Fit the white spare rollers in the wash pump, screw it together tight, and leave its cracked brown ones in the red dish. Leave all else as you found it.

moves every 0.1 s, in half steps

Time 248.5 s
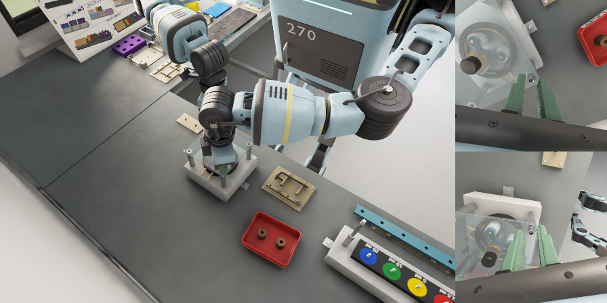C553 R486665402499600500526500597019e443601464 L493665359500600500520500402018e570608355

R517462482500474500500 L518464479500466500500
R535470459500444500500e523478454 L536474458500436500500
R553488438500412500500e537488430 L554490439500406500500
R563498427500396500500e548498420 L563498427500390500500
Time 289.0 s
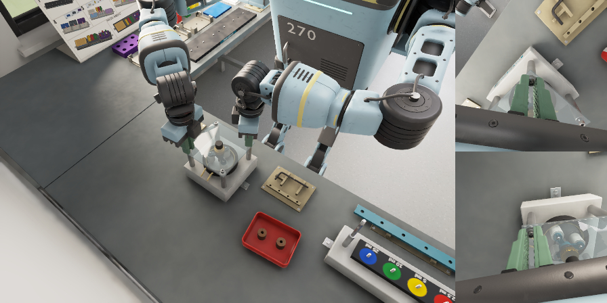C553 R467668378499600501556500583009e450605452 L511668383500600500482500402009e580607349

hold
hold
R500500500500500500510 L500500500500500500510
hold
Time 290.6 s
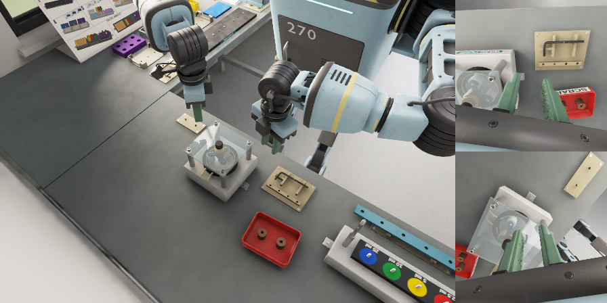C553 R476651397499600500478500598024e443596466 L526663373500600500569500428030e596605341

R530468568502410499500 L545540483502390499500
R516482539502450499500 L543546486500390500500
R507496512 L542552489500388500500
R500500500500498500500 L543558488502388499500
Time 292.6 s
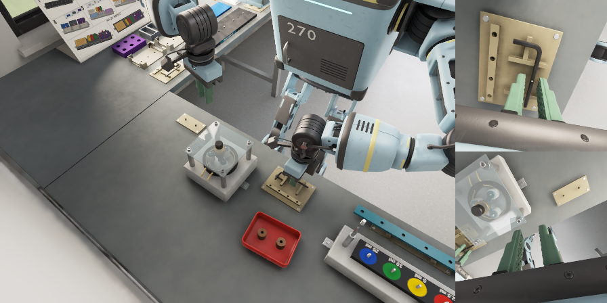C553 R480647406499600500440499580024e441594471 L546696368500600500561500579018e616625341

hold
hold
L500500500500500500481
hold
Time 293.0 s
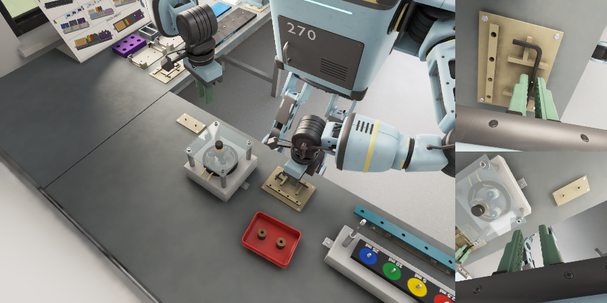C553 R480647406499600500440499580024e441594471 L546697368500600500561500579006e616625341

hold
hold
R502500499
R526494486492496493500 L500486500
R564484468483492484500 L500466500
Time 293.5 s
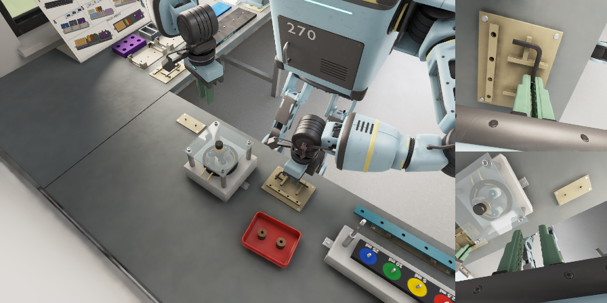C553 R482646405501600498439502579024e441595471 L546696368500600500561500579005e617625341

R586478458475490479500 L496452502507500508500
R592478455472488478500e509504475 L490448507515500519500e535478493
R591478453474488478500 L487446514521500527500e549480494
R589476454476488477500 L485444515526500531500
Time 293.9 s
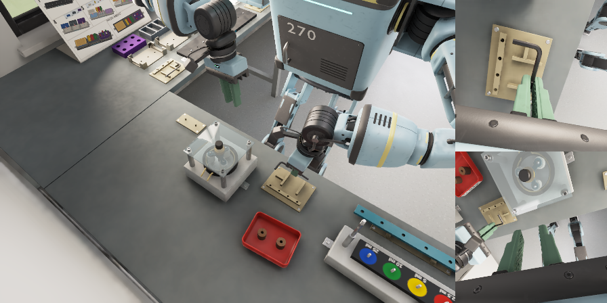C553 R502641395518596480435527571024e443596465 L544684369488599509561500579005e623621340

R582486458475488475500 L483444516527500533500
R572496461475490475500 L483444516527500533500
R561508465475490475500 L483442516527500533500
R549518469477488474500 L484440513528500535500
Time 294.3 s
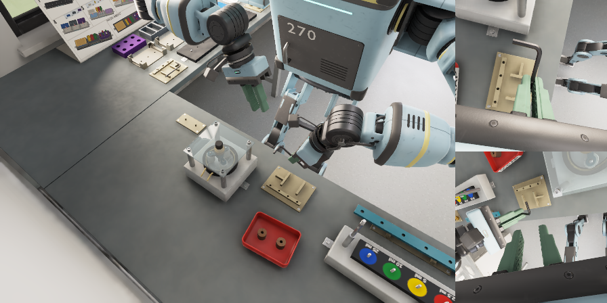C553 R518640386537586465437551558024e445603460 L541672373464589528561500579005e636620341

R544528472477488474500 L484440513528500535500
R538532473477490474500 L484440513525500534500
R525524482483492482500 L490458510517500523500
R510510493 L497484504507500510500
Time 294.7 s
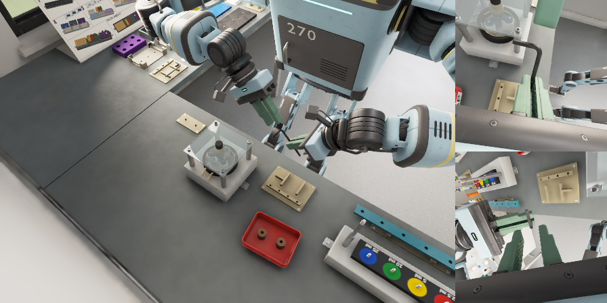C553 R526647381554572457443569544024e446616462 L538660375445572542561500579005e644621343

hold
hold
hold
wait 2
L498502501
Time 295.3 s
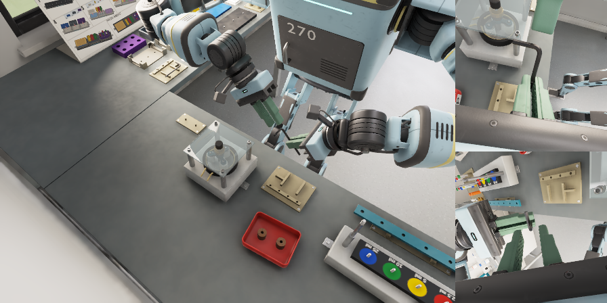C553 R527647381555572456443570543024e446616462 L538660375444571543561500579005e645621343

hold
hold
R508510493e504498491
R516520487
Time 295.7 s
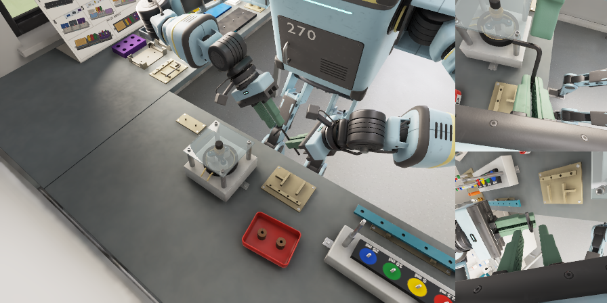C553 R528648380555572456443570543024e446616461 L537660375444571543561500579005e645621343

R517522486
R518522488
R517522486
R516520487
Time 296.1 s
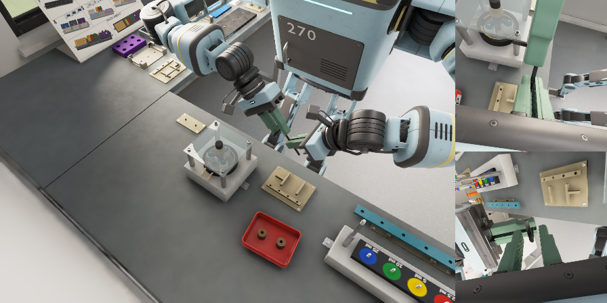C553 R531653377555572457443570543024e449619457 L537660375444571543561500579005e645621343

R510512493
hold
R500502500
R501502502500500500476
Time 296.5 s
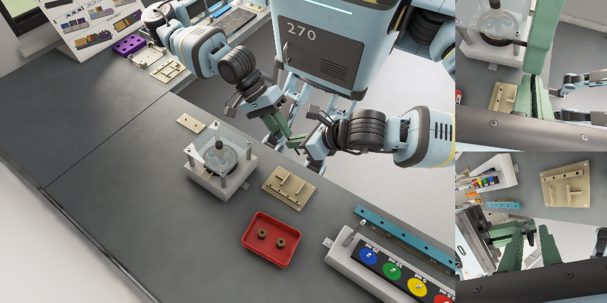C553 R532654376555572457443570543024e450620456 L537660375444571543561500579005e645621343

R500500500
hold
hold
hold
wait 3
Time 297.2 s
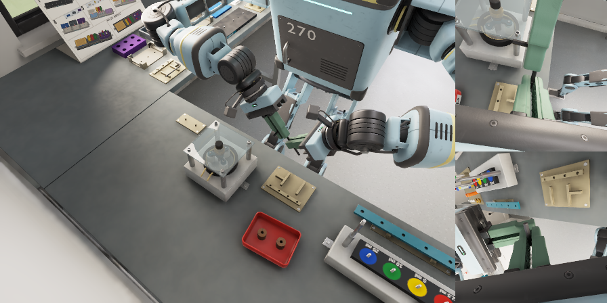C553 R532654376555572457443570543005e450620456 L537660375444571543561500579005e645621343

L501500502500500500519
hold
L500500500
hold
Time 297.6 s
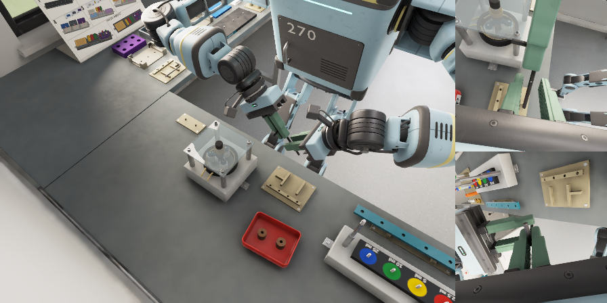C553 R532654376555572457443570543005e450620456 L538660375444571543561500579024e645621343

L508490493
L519476485
R493498504507486508500 L531466474e534472504
R479492511514462522500 L543466466
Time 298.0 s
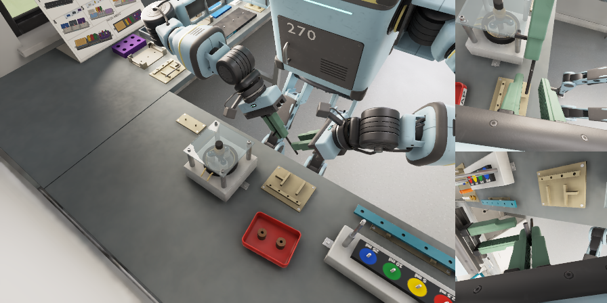C553 R531654377554576463436565541005e450618455 L543654371444571543561500579024e649618344

R469484514518446533500 L552470458
R466482516517440536500 L561472453
R463482515512440539500 L550480462
R459482513507440542500 L525490482
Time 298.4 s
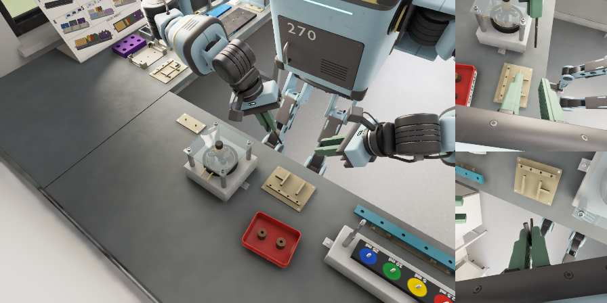C553 R523650380539592494409540511005e455607445 L554649363444571543561500579024e660613348

R457482509502440542500
R456480508499442541500
R458480507493442542500
R459478504488440541500
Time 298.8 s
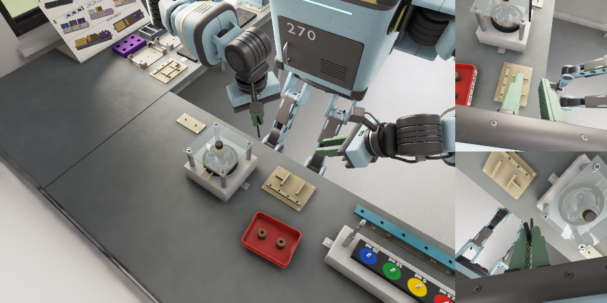C553 R513645382509600503406509468005e460596439 L554649363444571543561500579024e661612348

R469484501491454530500
R484492500496478514500
hold
hold
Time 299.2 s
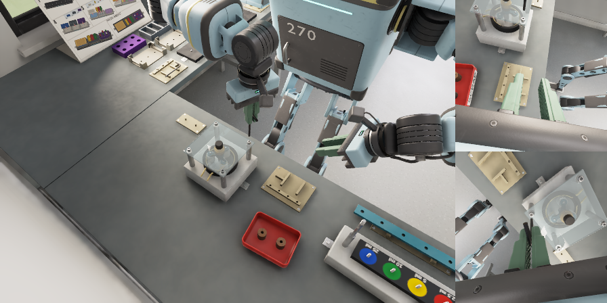C553 R510644382499600501412499453005e461592439 L554649363444571543561500579024e661613348

hold
L500500500
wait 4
L499500498
hold
hold
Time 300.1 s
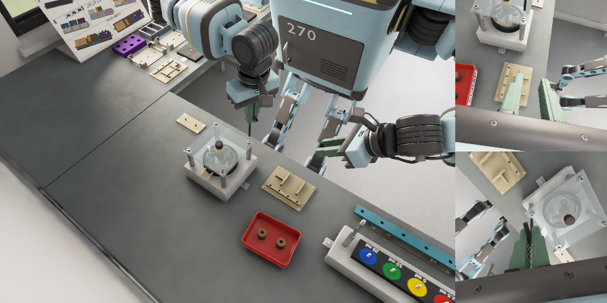C553 R510644382499600501411499454005e461592439 L554649363444571543561500579024e661613348

hold
R500502500
R502506499
R502510499
R499512498
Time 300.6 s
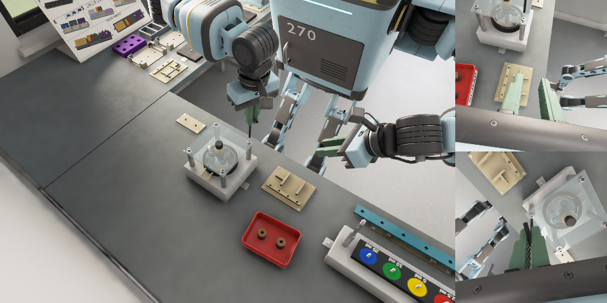C553 R510645382499600501411499454005e461593439 L554649363444571543561500579024e661613348

R499512498
R500510500
R502510499
R499510498
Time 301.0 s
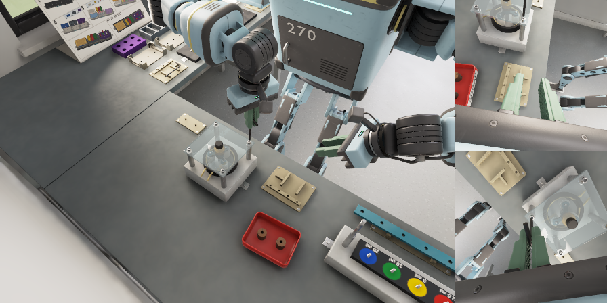C553 R510648381499600501411499454005e461594438 L554649363444571543561500579024e661613348

R500510500
R499510503
R499510503
R499510503
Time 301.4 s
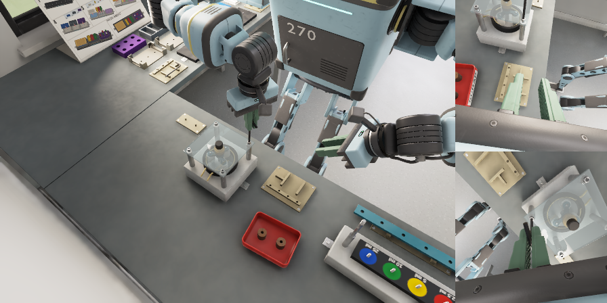C553 R510650382499600501411499454005e460595439 L554649363444571543561500579024e661613348

R501510502
R500510500
R500508500
R500500500
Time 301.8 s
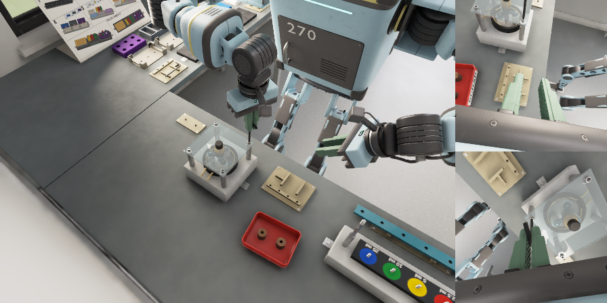C553 R510651382499600500411499454005e460596439 L554649363444571543561500579024e661613348

hold
hold
hold
hold
hold
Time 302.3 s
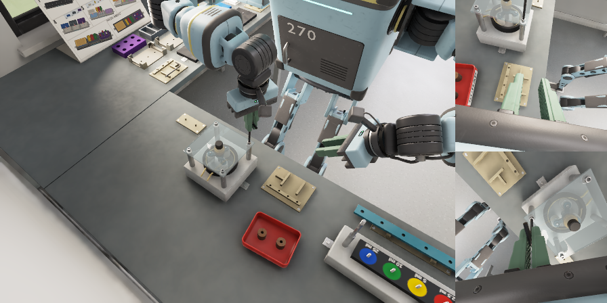C553 R510651382499600500411499454005e460596439 L554649363444571543561500579024e661613348

R500500500500516500500
R498500501500530500500
R498500501500534500500
R498500501500536500500
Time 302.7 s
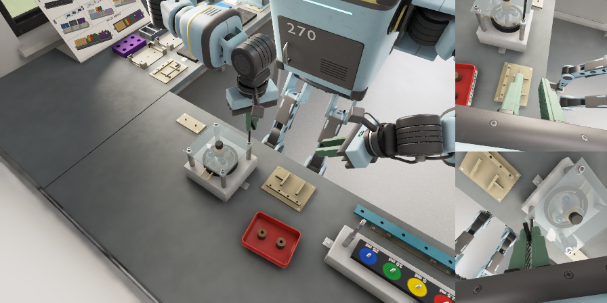C553 R510651382499600500404499473005e460596439 L554649363444571543561500579024e661613348

R497500499500536500500
R497500499500536500500
R497500499500538500500
R498500501500538500500
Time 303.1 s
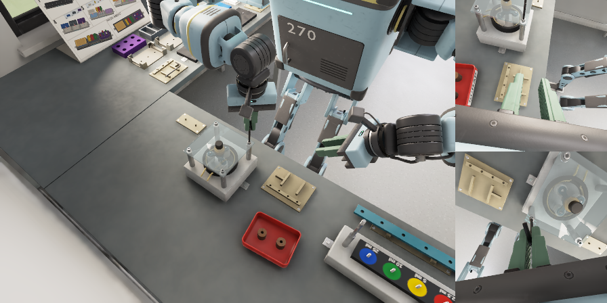C553 R509651382499600500400499500005e460596439 L554649363444571543561500579024e661613348

R498500501500538500500
R500500500500538500500
R498500501502538499500
R498500501502534499500
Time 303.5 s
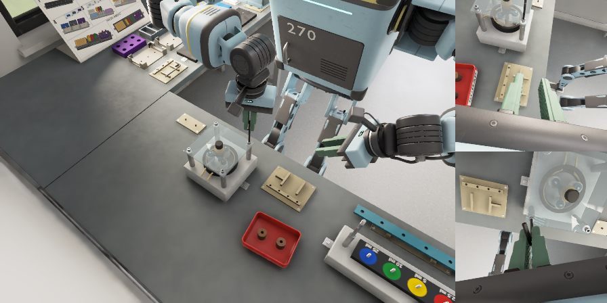C553 R509651382499600500403499526005e460596439 L554649363444571543561500579024e661613348

R500500500500524500500
hold
hold
R500500500501494497500
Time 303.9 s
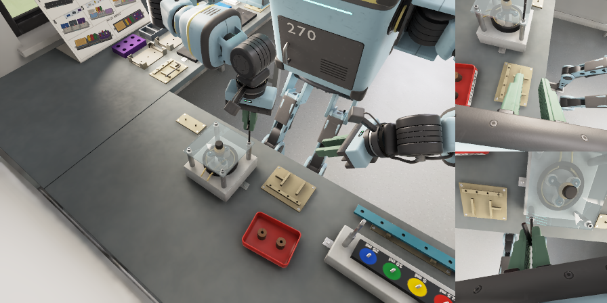C553 R509651382498600500405498531005e460596439 L554649363444571543561500579024e661613348

R500500500501484497500
R502500499500480500500
R502500499500480500500
R500500500500486500500
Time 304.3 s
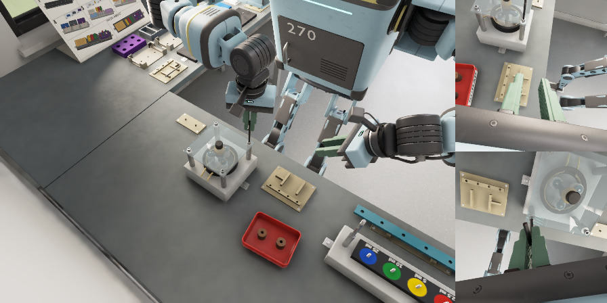C553 R509651382499600501401499517005e460596439 L554649363444571543561500579024e661613348

R500498500
R500494500500498500500
R500486500
R500472500
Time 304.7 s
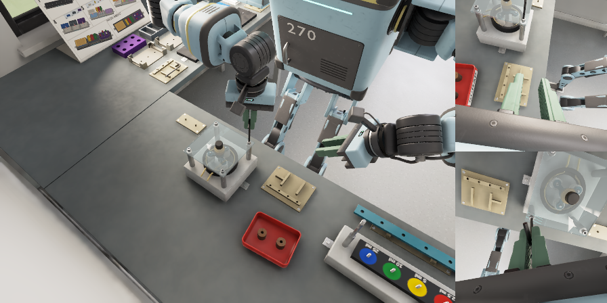C553 R509648382499600501401499515005e460595439 L554649363444571543561500579024e661613348

R495464498500496500500
R460474494500476500500
R425492491500454500500
R408500490500446500500
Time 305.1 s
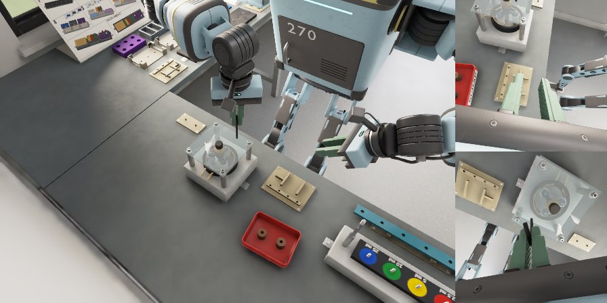C553 R498644380499600501400499492005e457593442 L554649363444571543561500579024e661613348

R407500491500444500500
R406498489500444500500
R407498489500444500500
R409498488498444501500
